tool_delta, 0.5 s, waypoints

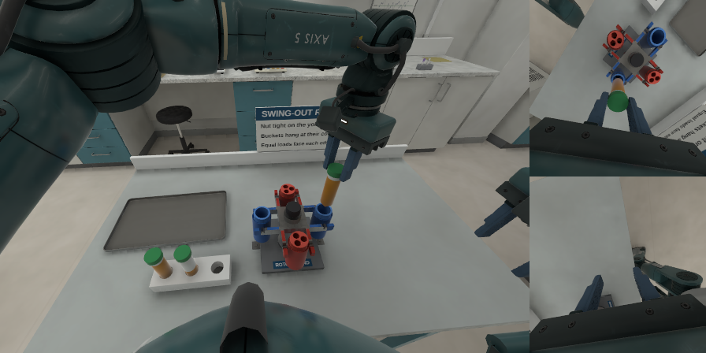R 369 288 153, 0 100 0, 8 0 -100, 53. L 142 250 301, 0 100 0, -54 0 84, 33. Base. Camera 521, 0 67 74, 100 0 0

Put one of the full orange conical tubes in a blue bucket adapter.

R500500500 L501501539500500500494 B500500500
